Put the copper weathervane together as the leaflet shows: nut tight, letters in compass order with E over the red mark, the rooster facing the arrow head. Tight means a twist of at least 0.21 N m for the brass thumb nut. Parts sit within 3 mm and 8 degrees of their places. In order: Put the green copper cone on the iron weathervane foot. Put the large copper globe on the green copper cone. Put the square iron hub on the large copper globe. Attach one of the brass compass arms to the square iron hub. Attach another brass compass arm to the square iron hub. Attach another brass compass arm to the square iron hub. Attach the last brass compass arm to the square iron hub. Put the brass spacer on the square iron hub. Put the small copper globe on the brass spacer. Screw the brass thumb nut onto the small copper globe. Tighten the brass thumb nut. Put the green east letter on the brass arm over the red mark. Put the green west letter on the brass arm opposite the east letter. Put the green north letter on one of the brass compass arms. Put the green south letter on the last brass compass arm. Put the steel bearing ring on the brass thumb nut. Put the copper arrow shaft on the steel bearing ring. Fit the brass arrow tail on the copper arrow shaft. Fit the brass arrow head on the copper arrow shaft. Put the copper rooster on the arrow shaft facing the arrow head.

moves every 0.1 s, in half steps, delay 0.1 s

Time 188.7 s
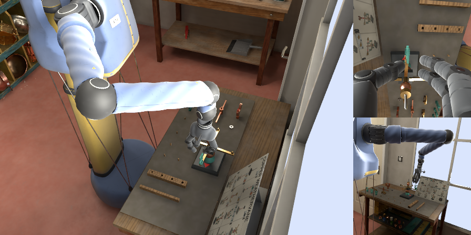C546 R519789487495599510409491541027t500474676i515524678m485524678e436659431

R467524599499498502500
R468526602499498502500
R466526601e546516515
R463524601498500499500
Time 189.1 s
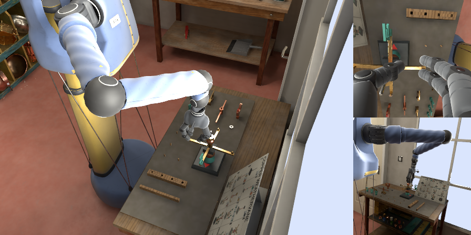C546 R512792506494599509409491540028t500474676i515524678m485525678e444661434

R466526601
R468526602500500500500
R473526601499498502500e569526534
R479528603e578524542
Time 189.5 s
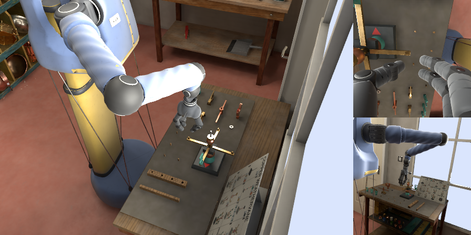C546 R505798527495600508409492540028t500474676i515524678m485525678e457665440

R484528603e583530553
R489528602498500499500
R494530603
R498530604499498502500
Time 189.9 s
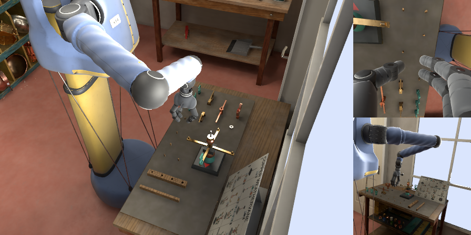C546 R501805549495600506409493540028t500474676i515524678m485525678e476671453

R504532603e584540579
R509532602498500499500e580536581
R518534600498500499500e576538587
R519534601e568542587
